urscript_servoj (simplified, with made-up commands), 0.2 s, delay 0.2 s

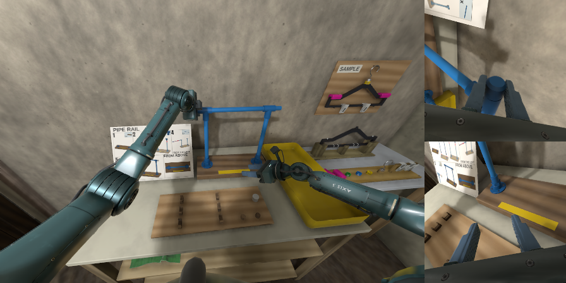R joints 42 60 -62 96 -76 22 -36, 550 -215 979, 59 64 -49, 69 -72 -11, 52. L joints 67 -5 -30 59 16 -65 -66, 736 -3 1193, 80 -27 -54, 56 -1 83, 28. Torso joints 497. Base. Head -6 34. Camera 117 -9 1443, 82 -9 -56, -10 -99 0
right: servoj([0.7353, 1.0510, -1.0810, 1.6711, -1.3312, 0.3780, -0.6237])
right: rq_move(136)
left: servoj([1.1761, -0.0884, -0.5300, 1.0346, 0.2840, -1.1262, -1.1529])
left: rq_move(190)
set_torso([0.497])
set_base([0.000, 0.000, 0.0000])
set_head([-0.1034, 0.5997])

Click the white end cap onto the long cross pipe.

right: servoj([0.3042, 1.1073, -0.8336, 1.6986, -1.0629, 0.2436, -1.1312])
left: servoj([1.1739, -0.0887, -0.5280, 1.0357, 0.2866, -1.1225, -1.1504])
left: rq_move(255)
set_base([0.000, 0.000, -0.0001])
set_head([-0.1054, 0.5998])
